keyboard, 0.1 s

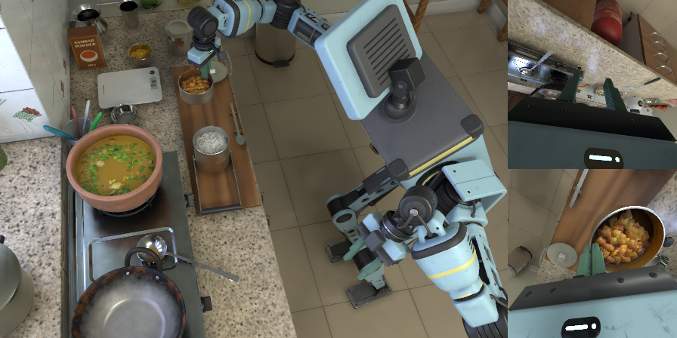R -124 1184 1194, -1 100 0, -55 -1 -84, 3. L 264 1068 476, -49 82 -29, 50 0 -86, 44. Base. Camera 2157, 2 82 57, 100 -3 0

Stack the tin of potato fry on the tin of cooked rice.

R> d6 r6 s22 x3
